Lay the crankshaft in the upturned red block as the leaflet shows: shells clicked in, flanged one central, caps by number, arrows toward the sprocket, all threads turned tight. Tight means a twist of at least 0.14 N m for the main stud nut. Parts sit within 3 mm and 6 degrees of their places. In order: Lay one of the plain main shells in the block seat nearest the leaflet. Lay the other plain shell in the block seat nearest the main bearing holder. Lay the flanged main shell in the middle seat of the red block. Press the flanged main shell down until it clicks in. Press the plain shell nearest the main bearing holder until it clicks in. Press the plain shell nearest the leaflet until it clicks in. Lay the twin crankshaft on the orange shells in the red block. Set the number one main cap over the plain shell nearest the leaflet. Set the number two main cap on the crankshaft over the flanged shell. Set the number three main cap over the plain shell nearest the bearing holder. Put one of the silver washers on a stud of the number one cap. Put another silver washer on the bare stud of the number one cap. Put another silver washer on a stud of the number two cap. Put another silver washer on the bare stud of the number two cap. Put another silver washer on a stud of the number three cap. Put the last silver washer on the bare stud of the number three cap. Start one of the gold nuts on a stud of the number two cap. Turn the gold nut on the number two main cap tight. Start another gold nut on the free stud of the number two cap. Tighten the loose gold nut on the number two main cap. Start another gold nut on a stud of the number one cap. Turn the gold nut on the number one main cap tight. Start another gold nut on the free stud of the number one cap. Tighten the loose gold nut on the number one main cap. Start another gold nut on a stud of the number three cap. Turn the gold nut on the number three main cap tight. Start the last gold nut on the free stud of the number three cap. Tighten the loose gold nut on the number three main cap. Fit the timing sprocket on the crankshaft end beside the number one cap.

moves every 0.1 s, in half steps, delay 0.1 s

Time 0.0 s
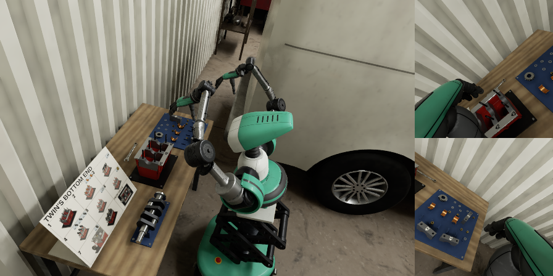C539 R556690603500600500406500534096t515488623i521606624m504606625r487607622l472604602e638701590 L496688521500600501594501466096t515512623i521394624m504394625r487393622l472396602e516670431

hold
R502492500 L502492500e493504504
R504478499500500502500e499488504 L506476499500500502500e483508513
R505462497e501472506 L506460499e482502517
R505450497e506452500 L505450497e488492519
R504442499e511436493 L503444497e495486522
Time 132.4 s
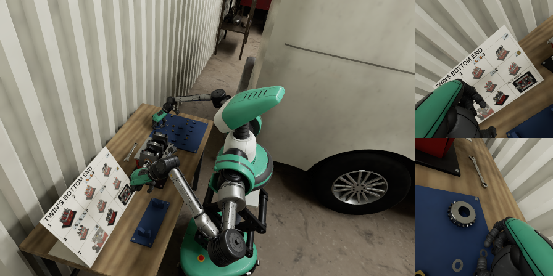C539 R454779600500600500420500440008t518530606i518564607m506543574r490540566l478539560e548703596 L464707413500600500597500476022t515479624i515427625m506457574r490460566l479461560e542691349

hold
Rt500505501i501496501
hold
Rt500504500i501496500
Ri500495500
Rt500498499i500499500
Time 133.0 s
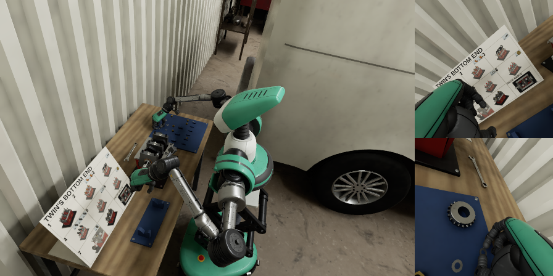C539 R454779600500600500420500440002t518534607i519560608m506543574r490540566l478539560e548703596 L464707413500600500597500476022t515479624i515427625m506457574r490460566l479461560e542691349

Rt500500498i500497498m500500498r500500498l501500498
Rt500503498i500497498m500500497r500500497
R503504501m500500497l501500497
R503496501t500504498i500496499m500500497r500500497
R501484502m500500497r500500497l501500497
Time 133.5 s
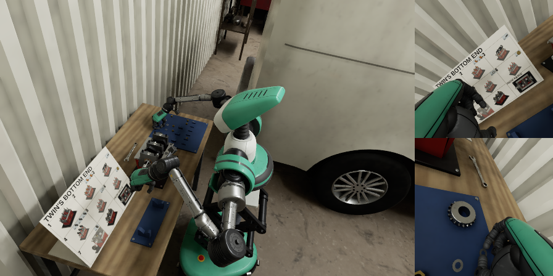C539 R454779600500600500420500440003t518533606i518559607m506543571r490540563l479539557e548703596 L464707413500600500597500476022t515479624i515427625m506457574r490460566l479461560e542691349

R499464498m500500497r500500497
R499446494t500504498i501495498m500500497r500500497l500500498
R499432483t500503499i501496499m500500497r500500497l500500498
R497420466t500502499i500497499r500501498l500501499
R496414444r499502500e517460508
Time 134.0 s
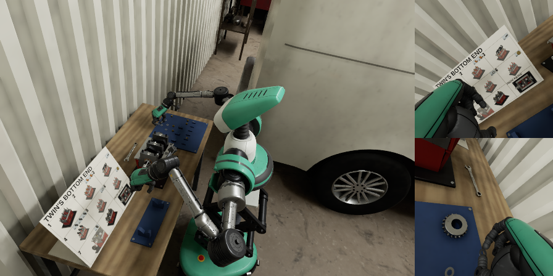C539 R454768598500600501420500440003t518533606i518559608m507544567r490540559l479540554e551699598 L464707413500600500597500476022t515479624i515427625m506457574r490460566l479461560e542691349

R496412427m500500501
R496412416i501497498
R495412414t500503499i501496498
R495414414m500501499r500501499
R495414414t500504498l500500499e488464493
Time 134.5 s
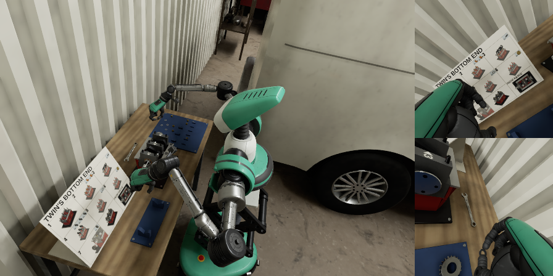C539 R453744579500600501420500440003t518533606i518559608m507544567r490541559l479540554e554690599 L464707413500600500597500476022t515479624i515427625m506457574r490460566l479461560e542691349

R495420410500500500500i500495498m500501498r500501498l500501498e484462490
R495430401m500500498r500501498e476466487
R493448392m500500498e469470481
R493464386t500504498i501496498e460472477
R493480382t500503499i501497499m500500501r500499501l500500501e456472472
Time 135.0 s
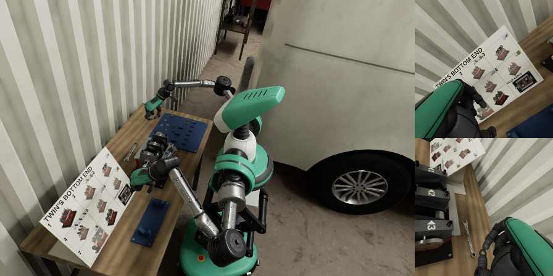C539 R451724549500600501420501440003t518533607i518558608m507544564r490543557l478541552e549680596 L464707413500600500597500476022t515479624i515427625m506457574r490460566l479461560e542691349

R492494380m500500502r500499502l500499502e452476468
R494502379498500501500m500500503e446478461
R494508379i500497498r500500502e447482459
R493504382e446478450
R495506387e448478447
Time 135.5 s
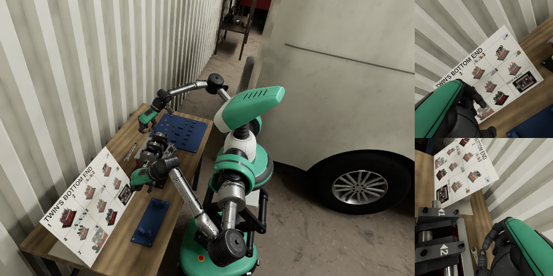C539 R449723519500600501420500440003t518533607i519558608m507544567r490542559l478540554e535674586 L464707413500600500597500476022t515479624i515427625m506457574r490460566l479461560e542691349

R494504399m500499501l501500501e453482447
R495506414t500504498i501496498l501500500e461484450
R497512437m500500499r500500499e470492461
R499524465r500500498l500500499
R498520486t500503498i500497498r500500499
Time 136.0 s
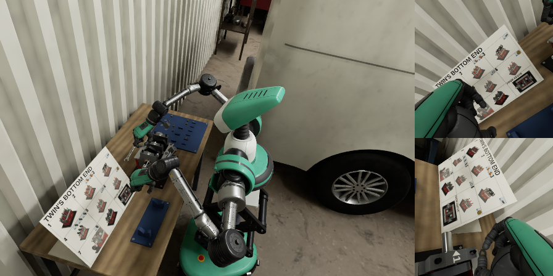C539 R448726493500600501420500440003t518533607i519558608m507544567r490542560l479540554e523669572 L464708412500600500597500476022t515479624i515427625m506457574r490460566l479461560e542691349

R501512497m500500501
Rr500500501l500500501
hold
hold
R500502500
R500506500
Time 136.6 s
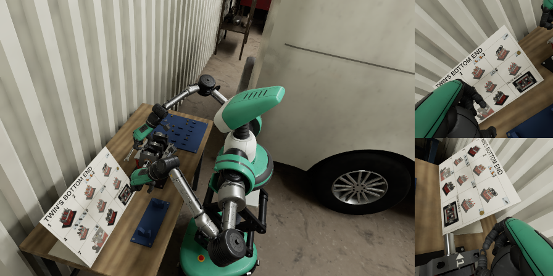C539 R448728492499600500420500440003t518533607i518559608m507544567r490542560l478540554e522670571 L464707413500600500597500476022t515479624i515427625m506457574r490460566l479461560e542691349

R499508498
R501508497
R502510499
R500510500
R500508500
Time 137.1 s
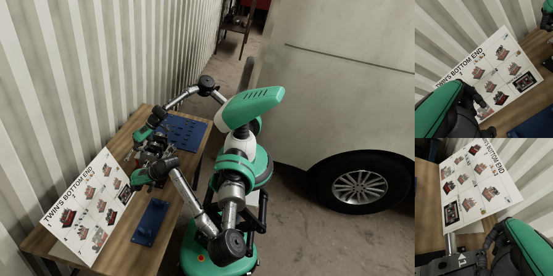C539 R448731492500600500420500440003t518533607i518559608m507544567r490542560l478540554e521671571 L464707413500600500597500476022t515479624i515427625m506457574r490460566l479461560e542691349

R500508500
R500510500
R500510500
R502510499
R502510499
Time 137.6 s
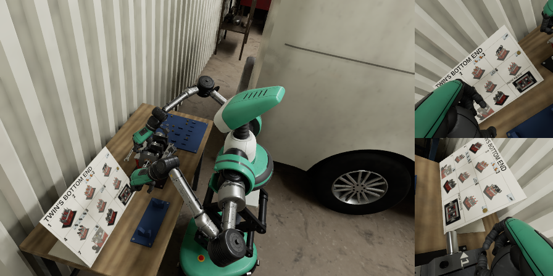C539 R448733492500600500420500440003t518533607i518559608m507544567r490542560l478540554e521672571 L464707413500600500597500476022t515479624i515427625m506457574r490460566l479461560e542691349

R500508500
hold
R500500500
hold
hold
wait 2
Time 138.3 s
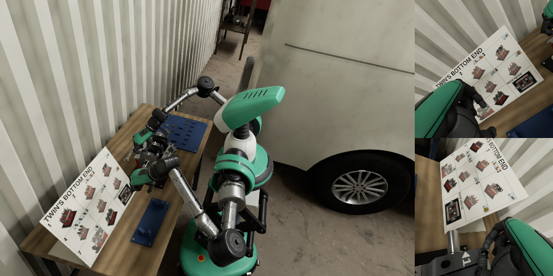C539 R448734492499600500420500440003t518533607i518559608m507544567r490542560l478540554e520673571 L464707413500600500597500476022t515479624i515427625m506457574r490460566l479461560e542691349

hold
Rt500501499i500498499
Rt500501500i500499500
Rt500499500i500501500
R500496500t500498500i500502500
R501480502t500497501i500503500
R502460510t500497500i499504500m500500502r500499502l500500501
R508458540m500499504r500498503l501499503
R514466573i499502500m500499505r500499504l501498503
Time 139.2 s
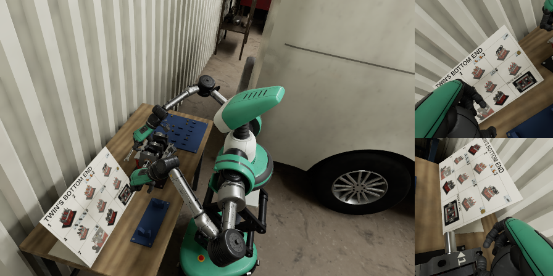C539 R448730492499600500420500440007t517530607i518562608m507544568r490542560l478540554e521671572 L464707413500600500597500476022t515479624i515427625m506457574r490460566l479461560e542691349

R518478600i500501500m500500504r500499503l501499503e555506560
R521486614r500500502l500500502e567514566
R521488619m500500502r500500502e568518561
R521490619l500500501e571526557
R521488619l500500501e569524547
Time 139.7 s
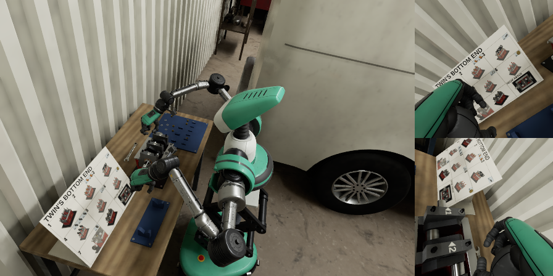C539 R453724522499600500420499440009t518529606i518564608m507543574r490540565l479539559e537674588 L464707413500600500597500476022t515479624i515427625m506457574r490460566l479461560e542691349

R521494620e568526541
R521506619e562526533
R520520617e558528528
R520540612500500500500e552530522
R518556604e543528517
